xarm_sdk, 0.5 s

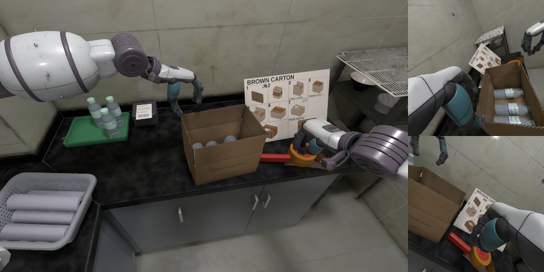R 666 -121 208, 24 13 -96, 83 48 27, 0, tips 20 52 152, 31 65 155, 5 65 154. L 661 276 284, 6 -16 -99, -89 43 -12, 62, tips 22 -17 153, 30 -99 154, 6 -99 154. Base. Head 20 46. Camera 156 28 701, 65 24 -72, 35 -94 0
right.set_servo_cartesian([665.7, -121.1, 208.0, 164.2, 0.3, 119.9])
right.set_gripper_position(0)
right.move_thumb(20.2, 51.6, 152.5)
right.move_index(30.6, 65.5, 154.8)
right.move_middle(5.5, 65.3, 153.6)
left.set_servo_cartesian([661.2, 276.0, 283.8, -172.9, -6.8, -116.6])
left.set_gripper_position(446)
left.move_thumb(21.6, -16.5, 153.3)
left.move_index(29.9, -99.3, 154.4)
left.move_middle(6.1, -99.3, 154.4)
base.move(0.0, 0.0, 0.0)
head.move(20.5, 45.8)

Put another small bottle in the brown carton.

right.set_servo_cartesian([665.7, -120.9, 207.9, 164.2, 0.3, 119.9])
right.move_thumb(20.7, 53.6, 151.7)
right.move_index(30.1, 63.1, 153.8)
left.set_servo_cartesian([647.2, 360.3, 270.1, -167.9, -13.9, -97.1])
left.set_gripper_position(447)
left.move_thumb(21.7, -16.2, 153.4)
left.move_index(30.0, -100.0, 154.5)
left.move_middle(6.1, -99.9, 154.6)
base.move(0.1, 0.1, 0.0)
